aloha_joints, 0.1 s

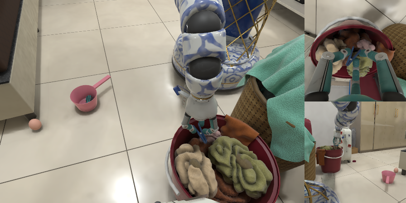R joints 23 19 -30 10 162 36 73, 806 99 359, -2 21 -98, -66 73 17, 20, tips 0 -20 147, 14 11 145, -14 10 145. Torso joints 58. Camera 1149 88 851, -57 -27 -77, -47 88 4
[0.407, 0.335, -0.521, 0.182, 2.830, 0.625, 1.274, 0.14, 0.000, -0.020, 0.147, 0.014, 0.011, 0.145, -0.014, 0.010, 0.145, 0.058]

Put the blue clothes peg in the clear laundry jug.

[0.407, 0.336, -0.522, 0.182, 2.832, 0.626, 1.277, 0.04, 0.000, -0.014, 0.145, 0.012, 0.006, 0.144, -0.012, 0.007, 0.144, 0.082]
